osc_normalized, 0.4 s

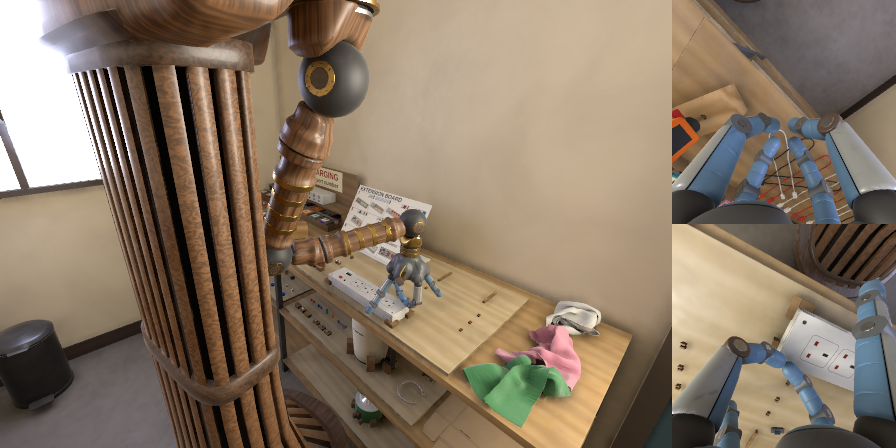R 406 -273 57, 0 -1 -100, 52 85 -1, 1, tips 0 -10 164, 131 0 170, 0 11 163, -131 0 170. L 495 653 130, 0 0 -100, -98 18 0, 24, tips 0 22 179, 21 0 179, 0 -21 179, -22 0 179. Camera -393 -626 677, 72 58 -37, 63 -78 0

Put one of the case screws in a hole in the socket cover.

[0.000, 0.005, -0.013, 0.000, 0.000, 0.000, 1.00, 0.000, 0.000, 0.000, 0.000, 0.000, 0.000, 0.000, 0.000, 0.000, 0.000, 0.000, 0.000, 0.000, 0.000, 0.000, 0.000, 0.000, 0.000, 0.76, 0.000, 0.000, 0.000, 0.000, 0.000, 0.000, 0.000, 0.000, 0.000, 0.000, 0.000, 0.000]
